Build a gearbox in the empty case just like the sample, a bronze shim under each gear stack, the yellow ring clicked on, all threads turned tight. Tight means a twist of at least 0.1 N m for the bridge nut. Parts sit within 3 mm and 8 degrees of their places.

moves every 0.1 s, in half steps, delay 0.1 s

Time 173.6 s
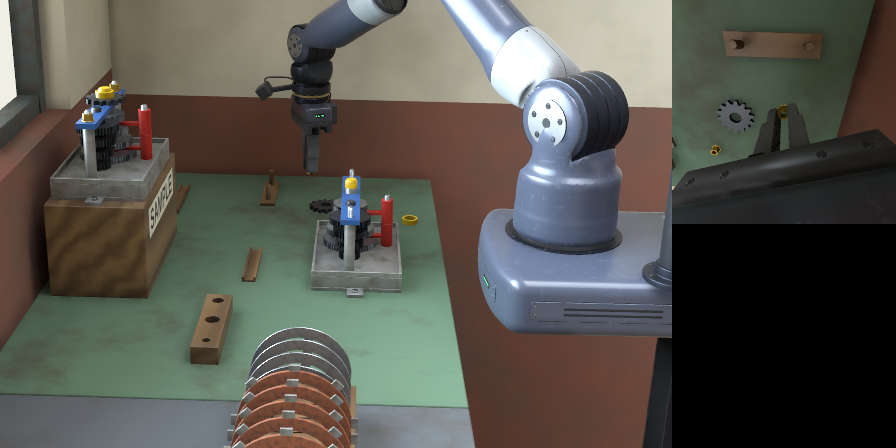C522 R490657719500600500464500593012e534548666

R526448419498430499500
R526450419498428499500
R526452419498430499500
R527452418500428500500
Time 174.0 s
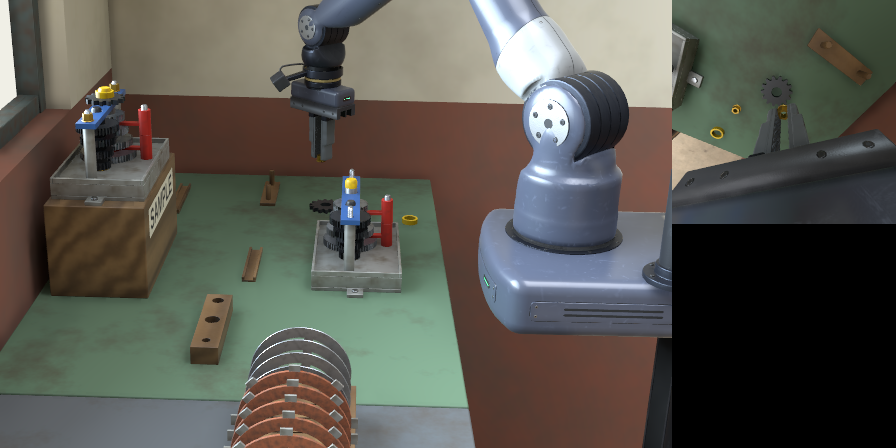C522 R495646702500600500421500561012e540533654

R526454419500428500500
R526456419498430499500
R527456418498430499500
R527460418498430499500
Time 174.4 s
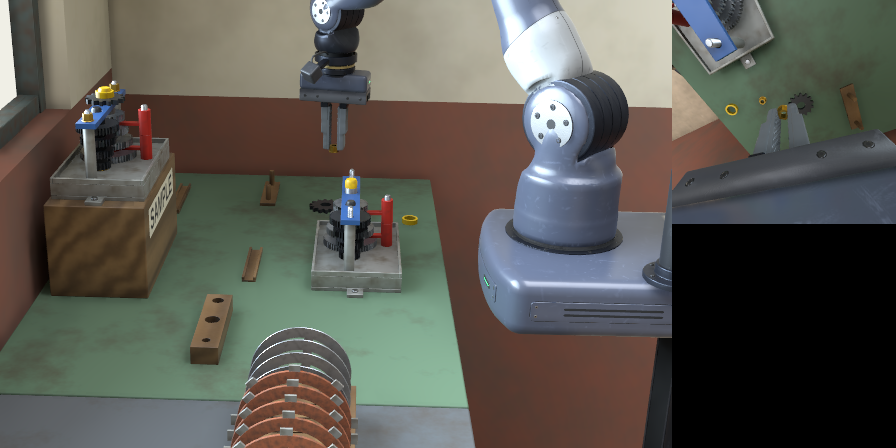C522 R500636684500600500401500511012e548522640

R527464418498430499500
R524474425498438499500
R520488437500450500500
R513504462500466500500
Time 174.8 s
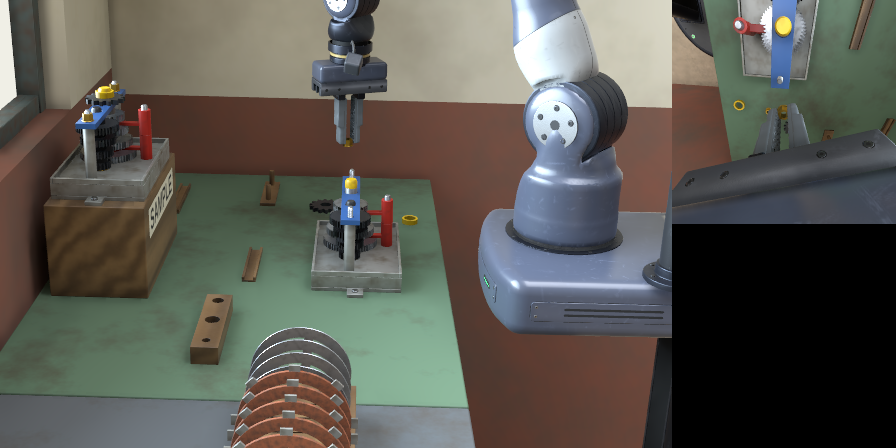C522 R506629666500600500408500461012e557514627

R506512485498484499500
R500510497498494499500
hold
R500500500
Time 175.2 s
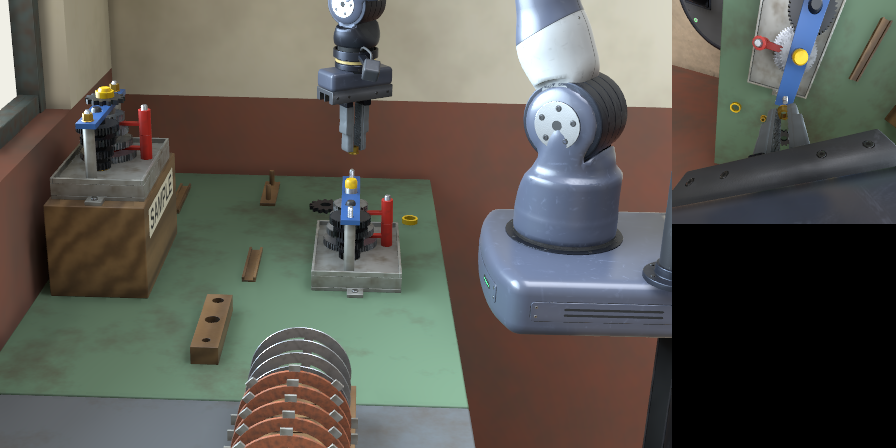C522 R508630661501600500416500446012e558513625

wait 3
R502500501
R500502503
hold
R500500500
hold
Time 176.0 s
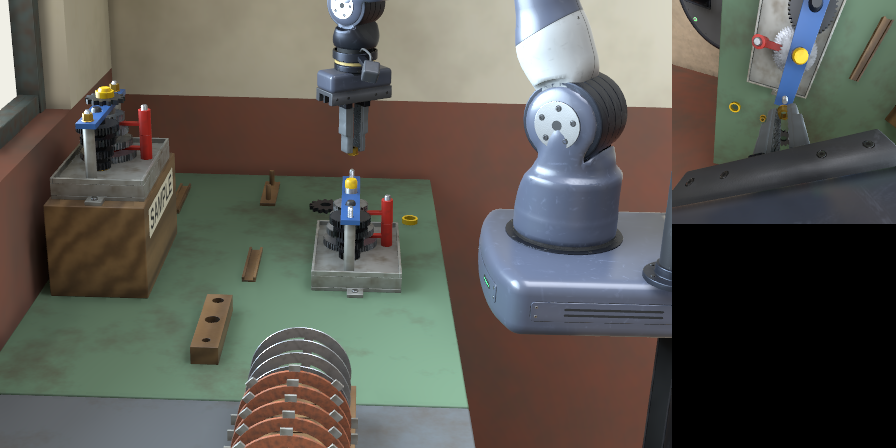C522 R508631661501600500416500446012e557514626

hold
R500502500
R500506500
R501508498
R501510498
R500510500
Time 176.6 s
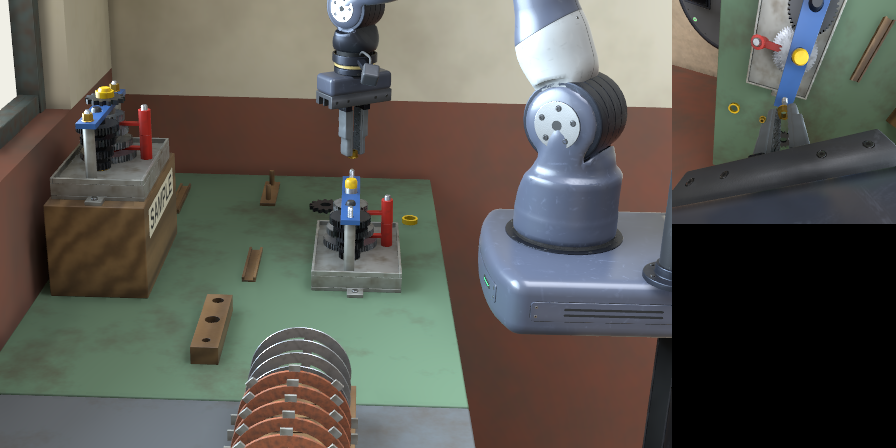C522 R507632661501600500416500446012e557514626

R500510500
R500510500
R501512498
R501512498
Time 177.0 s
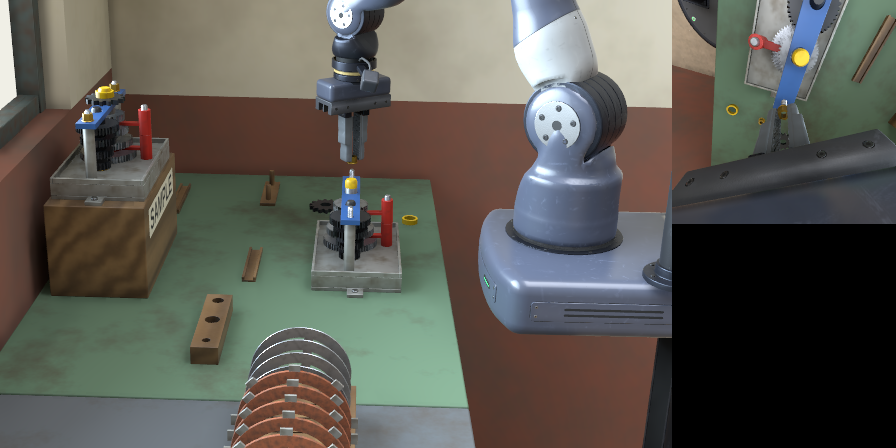C522 R507635661501600500416500446012e555515627

R500510500
R500510500
R500510500
R502510501
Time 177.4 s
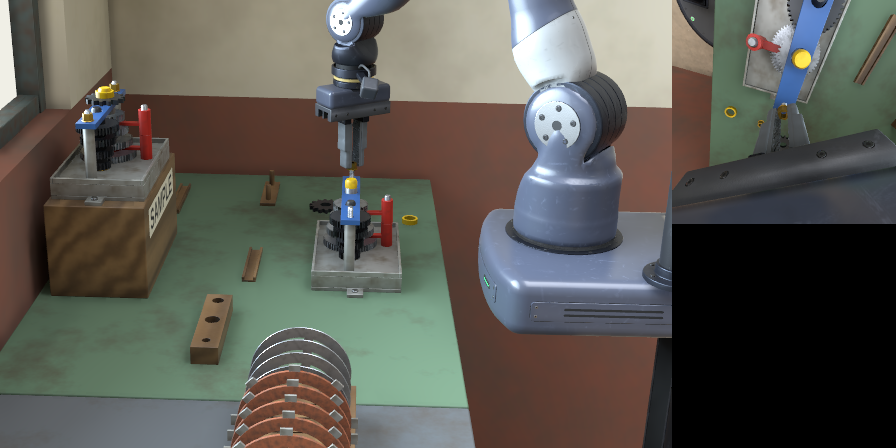C522 R507637661501600500416500446012e554515628

R502510501
R500512500
R501510498
R501506498
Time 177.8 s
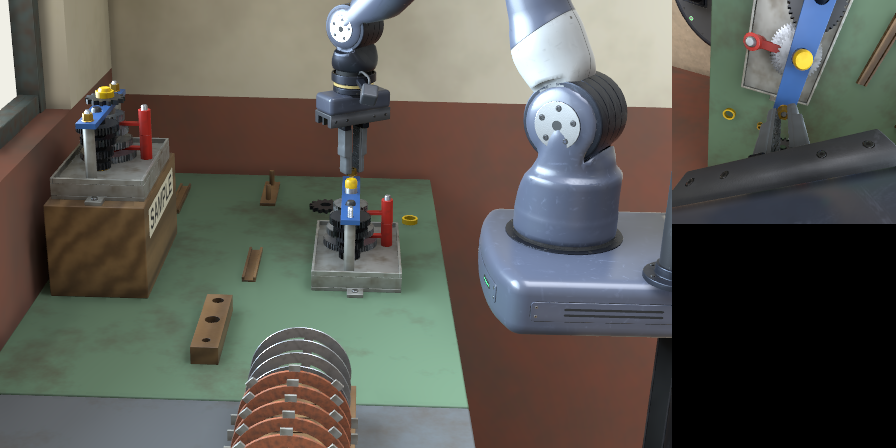C522 R507640661501600500416500446012e552516629

hold
R500502500
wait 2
R500502500500544503490
R500502500500590503500
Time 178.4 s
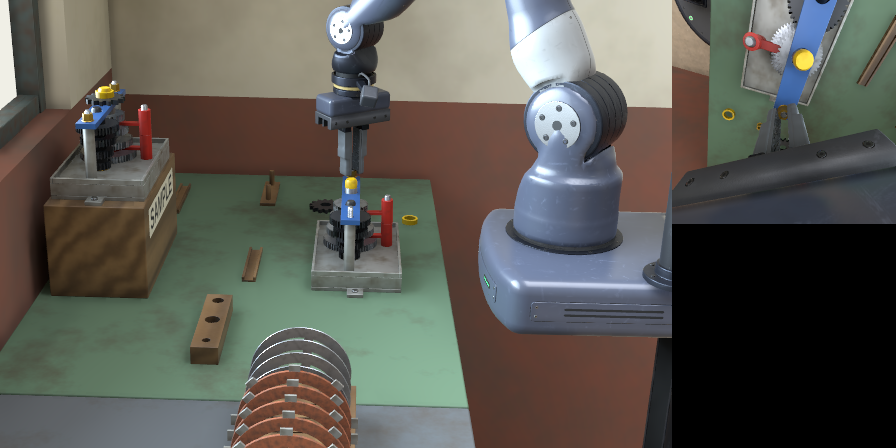C522 R507640661500600500414500450012e552516630

R500502500500606500500
R500502500500608500500
R500502500499608502500
R500502500499608502500
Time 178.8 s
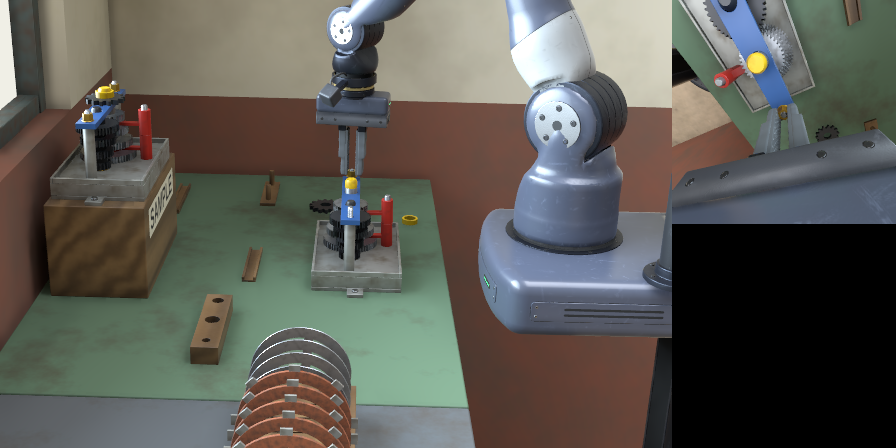C522 R507640661500600500403500525012e552516630

R500502500499610502500
R500502500499608502500
R500502500500608500500
R500502500502608501500
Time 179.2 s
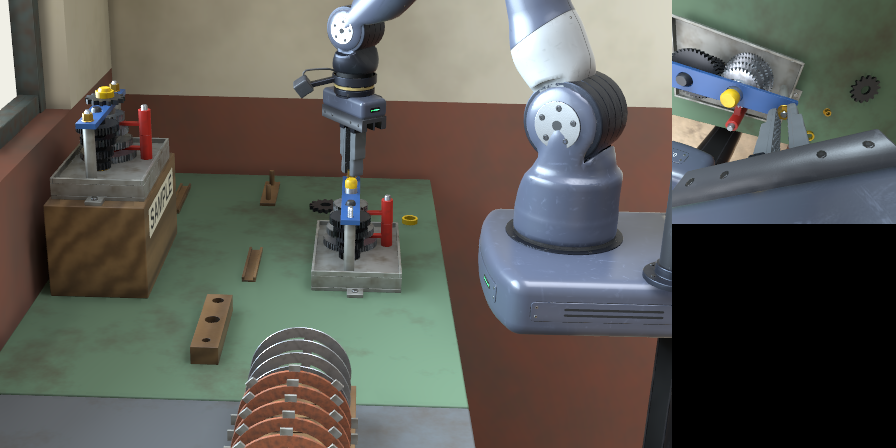C522 R507640661500600500451500587012e552516630

R500502500500608503500
R500502500499608502500
R500502500500608500500
R500502500500608500500
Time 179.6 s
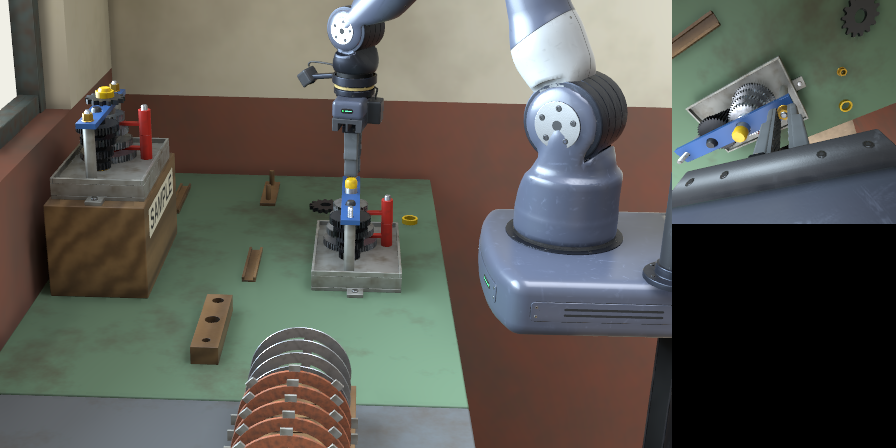C522 R507640661500600500530500595012e552516630

R500502500499606502500
R500502500500608503500
R500502500500608503500
R500502500499608502500
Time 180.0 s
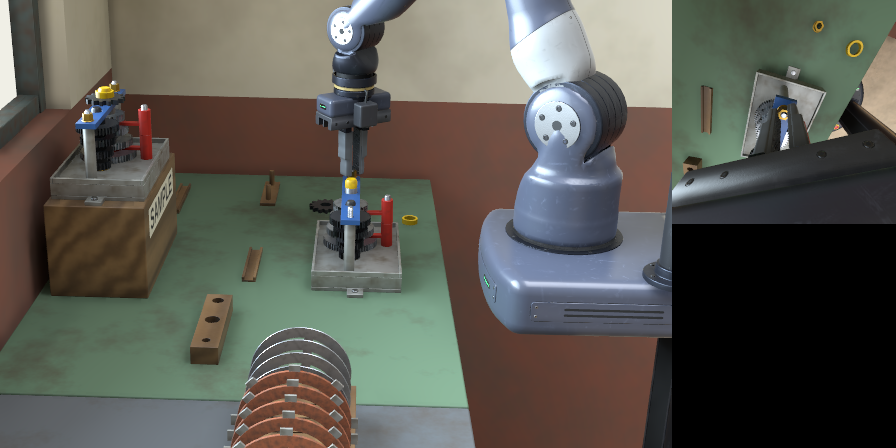C522 R507640661500600500589500545012e552516630

R500502500500608500500
R500502500500608500500
R500502500499608502500
R502502501500606503500
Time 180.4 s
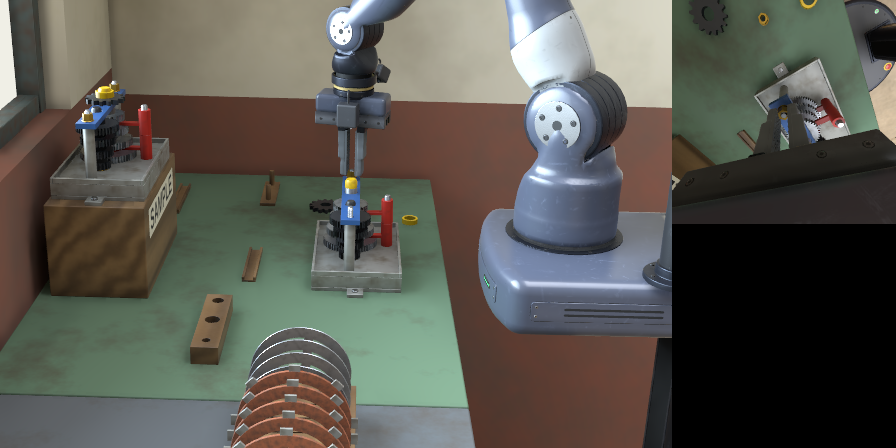C522 R507640661501600500594500467012e552516630

R502502501500610503500
R502502501500608500500
R502502501500608500500
R502502501500608500500
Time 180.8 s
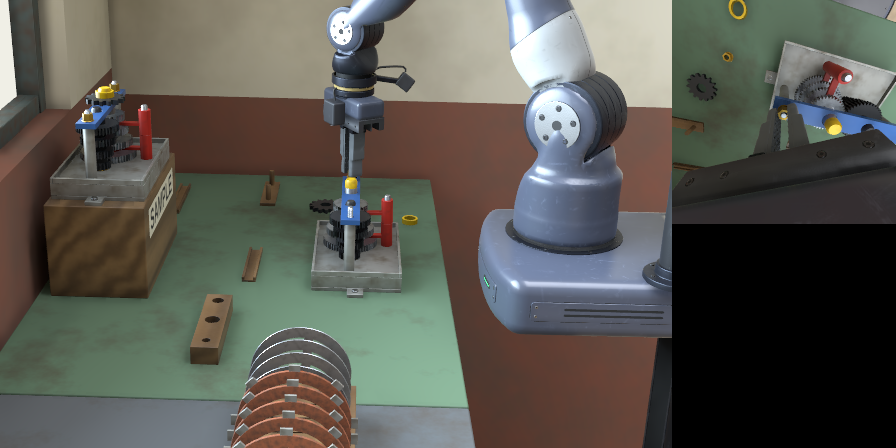C522 R507640661500600500550500414012e552516630

R502502501499606502500
R500502500500602500510
R500502500500562500509
R500502500500524500500
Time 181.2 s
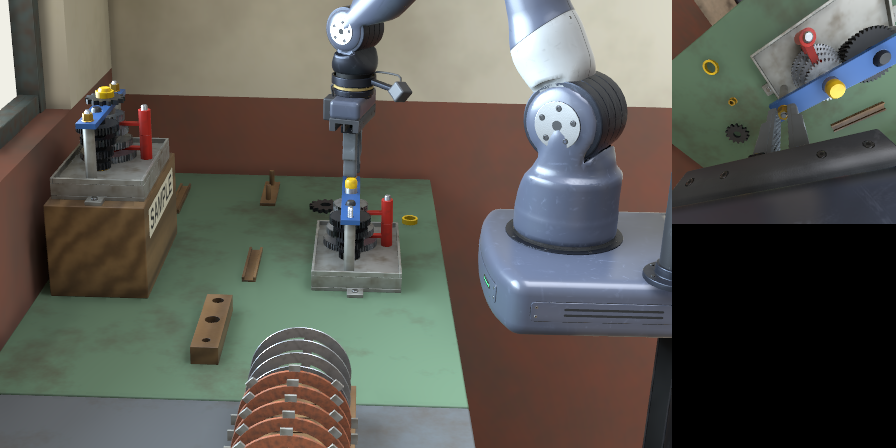C522 R507640661500600500469500405017e552517630

hold
R503500500500492500500
R503500500500454500500
R500498500500416500500
